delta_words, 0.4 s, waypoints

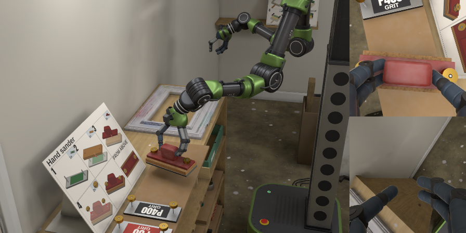R 203 755 2320, -43 86 27, 87 32 38, 28, tips 0 -24 145, 12 22 146, -12 22 147. L -41 791 1310, -22 91 -36, -82 3 57, 58, tips 0 38 145, 12 -38 147, -12 -37 146. Base. Camera 1781, -1 45 89, 100 3 0

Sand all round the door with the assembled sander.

R near 1 close 1t500500500i500500500m500499500 L right 35 up 9 away 111 tipaway 3 cw 20 tipright 2 close 15t500471492i500526494m500523495 B500500500
